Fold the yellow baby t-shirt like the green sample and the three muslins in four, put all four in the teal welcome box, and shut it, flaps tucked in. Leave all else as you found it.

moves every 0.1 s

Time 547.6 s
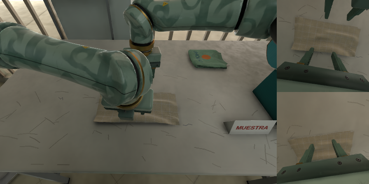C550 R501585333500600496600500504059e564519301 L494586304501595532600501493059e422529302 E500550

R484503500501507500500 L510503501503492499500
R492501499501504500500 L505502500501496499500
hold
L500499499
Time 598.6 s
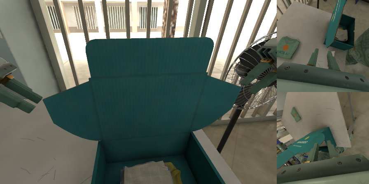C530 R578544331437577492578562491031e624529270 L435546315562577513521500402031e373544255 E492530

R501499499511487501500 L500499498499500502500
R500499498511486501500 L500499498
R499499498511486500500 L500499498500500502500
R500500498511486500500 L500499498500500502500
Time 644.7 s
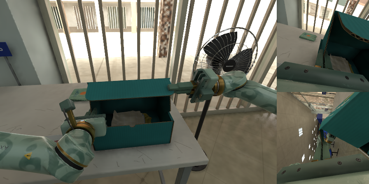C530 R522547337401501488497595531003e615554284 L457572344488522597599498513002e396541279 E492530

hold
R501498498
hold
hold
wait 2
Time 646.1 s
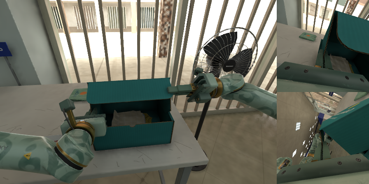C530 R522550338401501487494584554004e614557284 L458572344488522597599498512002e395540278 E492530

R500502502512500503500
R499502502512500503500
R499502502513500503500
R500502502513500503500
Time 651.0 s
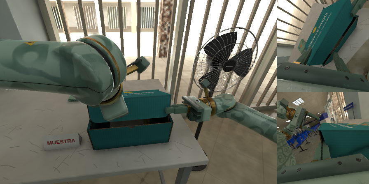C530 R522568337401499488488518598002e613569281 L483553329499572569536565433070e413511279 E492530

R501505498504500502500 L511499508494508511503
R500504499503500501500 L511499508494507511500
R500503499503499501500 L511500508495507510500
L509499507496506508500
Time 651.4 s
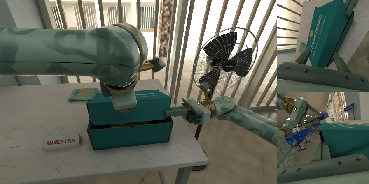C530 R522570337401499487487513598002e612570281 L488553333494578563517563424073e421510282 E492530

R500501499502500501500 L506499505497504506500
L503499502499502503500
R500499499 L500499500500501501500
hold
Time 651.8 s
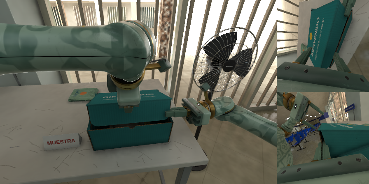C530 R522571337401499487487512598002e612570281 L490553335492579560510561421073e424511283 E492530

L500500499
hold
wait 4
R500500499
R501502499502501501500
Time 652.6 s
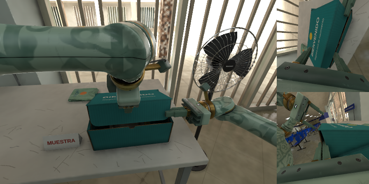C530 R522571337401499488488512598002e612570281 L490553335492579561510561421073e424511283 E492530

R501504498
R501504499503500500500 L500500500
R501503499
R500503499503500501500
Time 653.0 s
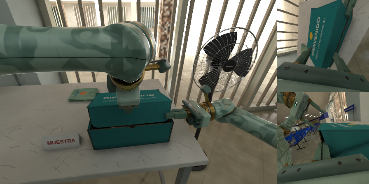C530 R522573336401499488488509599002e612571280 L490553335492579560510561421073e424511283 E492530

R500504499503500501500 L500499499
R500503499503500501500
R500503499503500501500
R500504499503500501500
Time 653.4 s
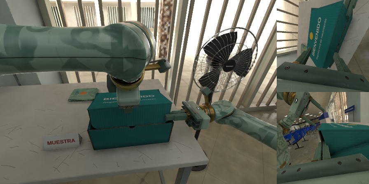C530 R522574336401499488488505599002e612572280 L490553335492579560510561421073e424511283 E492530

R500504499503500501500
R500503499503500501500
R500503499503500501500
R500503499503500501500
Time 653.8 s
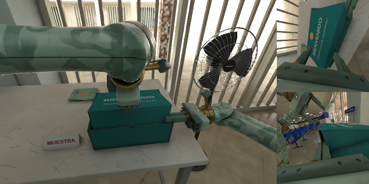C530 R522576336401499488488502599002e612573280 L490553335492579561510561421073e424511283 E492530

R500502500
hold
R500499499501500500500
hold
hold
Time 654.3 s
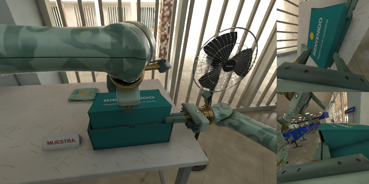C530 R522577336401499488488501599002e612573280 L490553335492579560510561421073e424511283 E492530

R500499500 L501499501498500500494
R500499501500500499500 L502500504496500499479
R500500501499500499500 L502501506495500499500
R500500501499500499500 L502501507494500499486
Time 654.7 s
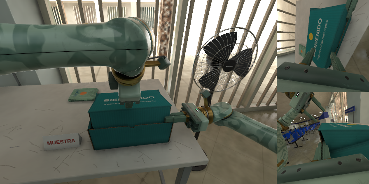C530 R522577337401499488488503599002e611573280 L490554337493583555510556418040e426512283 E492530

L503502508493500499500
R500499501499500499500 L503503508492500499490
R500500501 L502504507493500499500
R500500501500499499500 L501504506494500499497
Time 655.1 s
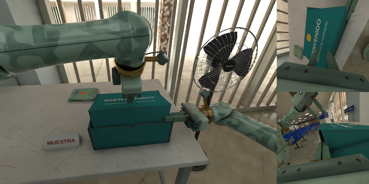C530 R522577338401499488488505599002e611573281 L491556340494589545511546412025e429514285 E492530

R500500501500499499500 L502506506494500499500
R499499501499500499500 L502508506494500499496
R499499501 L501510506495500499500
R500500501500500499500 L501511505496500499500
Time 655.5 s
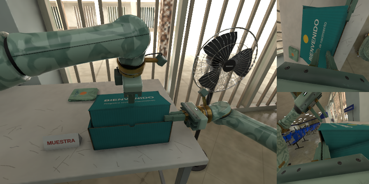C530 R522577339401500488488507599002e610573281 L492560343495593537512538408021e432518287 E492530

R500500500 L501510504496500499500
L501507502
L500503500499500500500
hold
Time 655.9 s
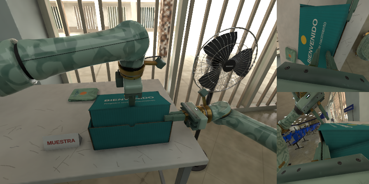C530 R522577339401499488488507599002e610573281 L492562344496594534512534407021e434520288 E492530

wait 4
R499500500
hold
hold
hold
L500500499
L500502499500501500500
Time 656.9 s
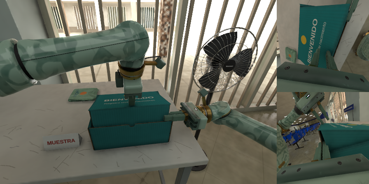C530 R522577339401500488488507599002e610573282 L492562344496594534512535407021e433520288 E492530

L500504499
R500499499500500500500 L500499500500500500500
hold
hold
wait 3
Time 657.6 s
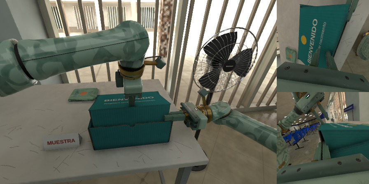C530 R522577339401500488488508599002e610573281 L492562344496594534511534407021e434520288 E492530

R500499497501500500510
R500499495
hold
R501499499
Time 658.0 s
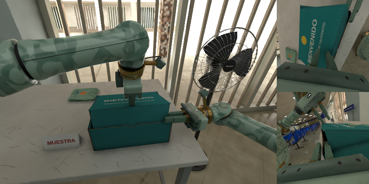C530 R522577338401500488488507599012e611573281 L492562344496594534511534407021e434520288 E492530

R506499500
R512499500
R518499501
R522498502500499500509
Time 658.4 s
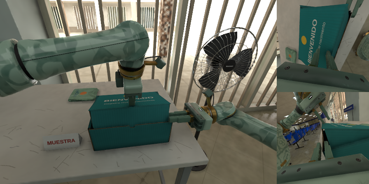C530 R527577338401500489489507599012e613572279 L492562344496594534511534407021e434520288 E492530

R524497500
R523496498500500500510
R523496496
R523495494500500500507
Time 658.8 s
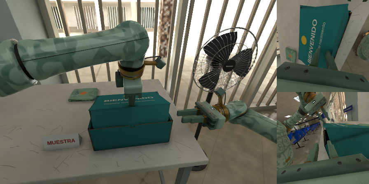C530 R536576338401500488488507599029e616570276 L492562344496594534511534407021e434520288 E492530

R523493493
R521492493500499500504
R517493494
R511495495
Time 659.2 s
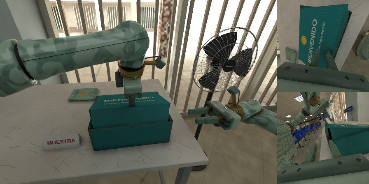C530 R546573335401500488488507599040e621567272 L492562344496594534511534407021e434520288 E492530

R505497497
hold
hold
hold
L500501499
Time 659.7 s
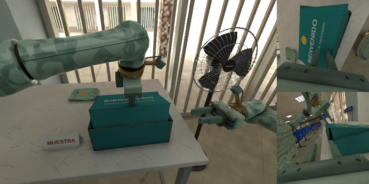C530 R548572334401500488488507599040e621566272 L492562344496594534511534407021e434520288 E492530

L500503498
L500505497
L500506497499500500500
R500499499 L500506498
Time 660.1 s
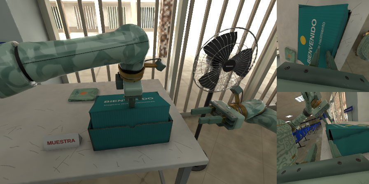C530 R548572334401500488488507599040e621566272 L492564344496594534511534407021e433521288 E492530

L500506498
L500506498
L500505498
L500505498
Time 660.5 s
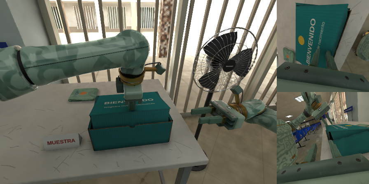C530 R548572334401500488488507599040e621566272 L492567343496594533511534407021e433522288 E492530

L500505498
L500505498
L500505499
L500505499
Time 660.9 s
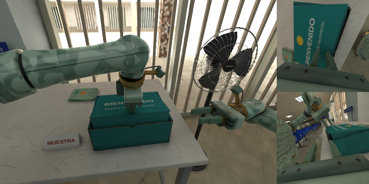C530 R548572334401500488488507599040e621566272 L492569343496594533511534407021e432523289 E492530

L500506499
L500506499
L500506499
L500506499
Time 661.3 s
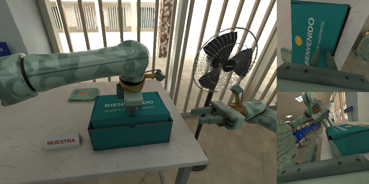C530 R548572334401500488488507599040e621566272 L493572342496594533511534407021e432525289 E492530

L500505499
L500505499
L500506499
L500506499
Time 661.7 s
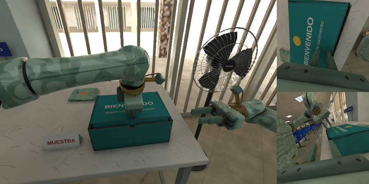C530 R548572334401500488488507599040e621566272 L493574342496594534511534407021e431526289 E492530

L500506499
L500505500
L499505500
hold
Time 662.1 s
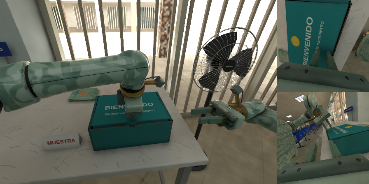C530 R548572334401500488488507599040e621566272 L493577342496594533511534407021e431527290 E492530

L500501499
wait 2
L500500500
L500502500501501500500
L500504500
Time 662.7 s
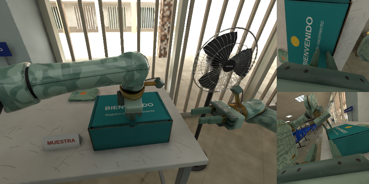C530 R548572334401500488488507599040e621566272 L492577342496594534511534407021e431528290 E492530

L500504500
L500503500
hold
hold
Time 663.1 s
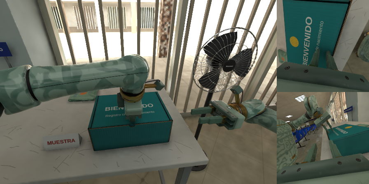C530 R548572334401500488488507599040e621566272 L493579342496594534511534407022e431529290 E492530

hold
L500493500500499500503
L500486499500499500510
L500480497
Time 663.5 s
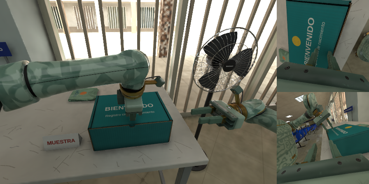C530 R548572334401500488488507599040e621566272 L493575342496594534511534407032e431527289 E492530

L500478496500500500508
L498478496
L496479496500500501507
L493480494
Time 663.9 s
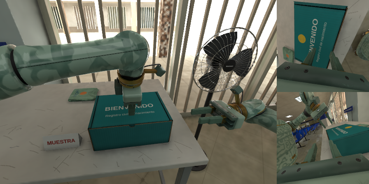C530 R548572334401500488488507599040e621566272 L491566340495594534511534407047e431521288 E492530

L490480493500500500508
L487480493
L484482493500500500507
L481483492
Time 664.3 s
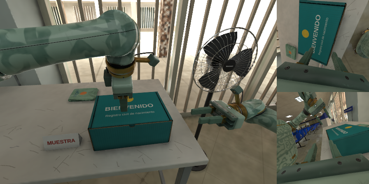C530 R548572334401500488488507599040e621566272 L485557337496594534511535407062e425516285 E492530

L479484491500500500508
L477484490
L475486489499499500507
L472487489
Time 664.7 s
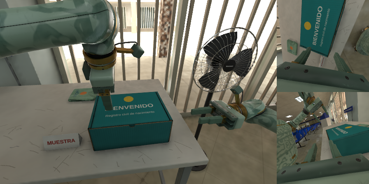C530 R548572334401500488488507599040e621566272 L475551333496594534512535407077e416512281 E492530

L471489489499500500503
L475492491
L483495493500500501500
L492498496
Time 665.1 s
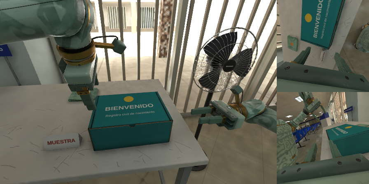C530 R548572334401500488488507599040e621566272 L466548330496594534511535407080e407511277 E492530

hold
hold
L500499499
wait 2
R505497497500500500508
